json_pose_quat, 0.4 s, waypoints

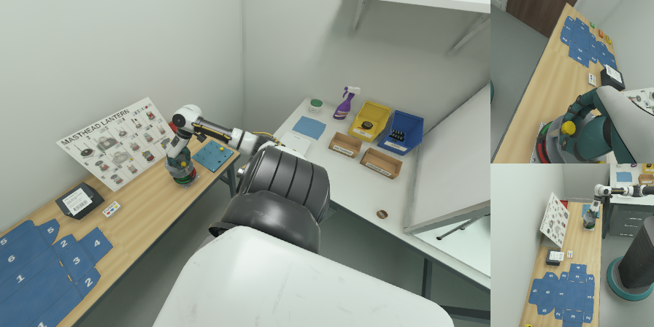R 426 -367 971, 0 0 -100, 48 88 0, 21, tips 16 29 124, 24 65 125, 5 65 125, -10 42 59, -22 41 53. Base. Head -69 54. Camera 17 -74 1553, 22 -55 -81, -93 -37 0
{"arm": {"position": [0.426, -0.367, 0.971], "rotation": [0.000, 0.247, 0.969, -0.002], "gripper": 0.021, "thumb": [0.016, 0.029, 0.124], "index": [0.024, 0.065, 0.125], "middle": [0.005, 0.065, 0.125], "ring": [-0.010, 0.042, 0.059], "little": [-0.022, 0.041, 0.053]}, "base": [0.000, 0.000, 0.000], "head": [-1.196, 0.940]}

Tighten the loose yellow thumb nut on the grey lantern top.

{"arm": {"position": [0.425, -0.365, 0.971], "rotation": [0.000, 0.097, 0.995, 0.000], "gripper": 0.022, "thumb": [0.015, 0.028, 0.124], "index": [0.024, 0.066, 0.125], "middle": [0.006, 0.066, 0.125], "ring": [-0.010, 0.041, 0.063], "little": [-0.022, 0.040, 0.056]}, "head": [-1.195, 0.940]}
